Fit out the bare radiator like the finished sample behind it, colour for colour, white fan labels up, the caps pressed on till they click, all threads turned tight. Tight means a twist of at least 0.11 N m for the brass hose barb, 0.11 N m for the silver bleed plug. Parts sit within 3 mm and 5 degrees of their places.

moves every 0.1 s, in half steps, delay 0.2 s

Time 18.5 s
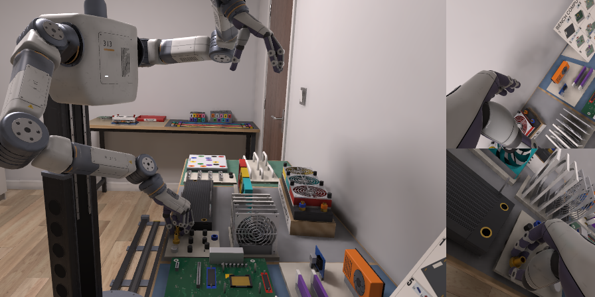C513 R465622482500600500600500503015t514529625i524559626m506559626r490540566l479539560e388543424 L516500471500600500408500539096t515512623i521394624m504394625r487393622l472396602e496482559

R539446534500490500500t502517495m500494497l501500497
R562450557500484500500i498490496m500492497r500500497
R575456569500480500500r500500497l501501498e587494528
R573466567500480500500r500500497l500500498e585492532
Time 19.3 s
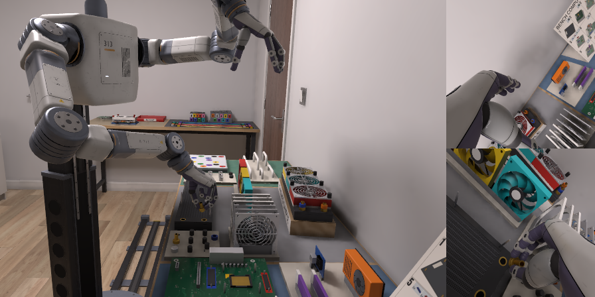C513 R484610500500600500598500520009t514533624i524556625m507559625r491540560l479540554e409542432 L517500471500600500408500539096t515512623i521394624m504394625r487393622l472396602e496482559

Rt503516495i498492497m499492496r499501498l500501498
Rt502515495m499493496r499501499
R500500502500500502500l500501499
R502504504493500514500m500493497r500502499
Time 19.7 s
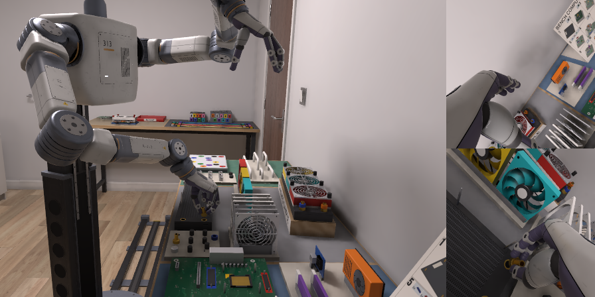C513 R484613500500600500598500521009t514533624i524556626m506558625r490541557l479541552e409543433 L516500471500600500408500539096t515512623i521394624m504394625r487393622l472396602e496482559

R506508506485500525500
R508512506483500527500t503516495m500493497
R506512506487500523500t503518494i498491497m500492496
R504512504493500512500t503520493i498490496m499491496
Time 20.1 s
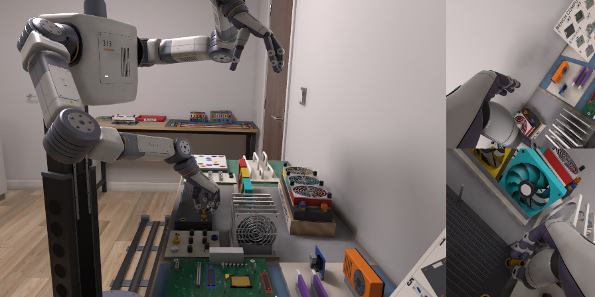C513 R485614500488599493597513520009t514534624i523556626m506558625r490543556l478542551e417541437 L516500471500600500408500539096t515512623i521394624m504394625r487393622l472396602e496482559

R500512502t503521492i498489495m499490495
R498508502t503518494i499491496m500492496
Rt502516495i499493498m500494498
Rt502518494i498492497m500493497
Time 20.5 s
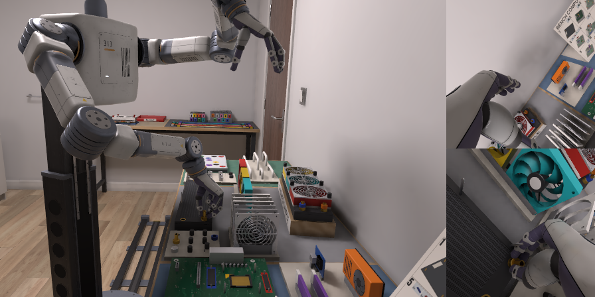C513 R485616501481597488596521519008t514534624i523556625m505557624r490543556l478542551e420541440 L516500471500600500408500539096t515512623i521394624m504394625r487393622l472396602e496482559

Rt502520492i498490496m500492496
Rt502521492
Rt501512496i499494498m500495498
Rt500501500i499500500m499499500
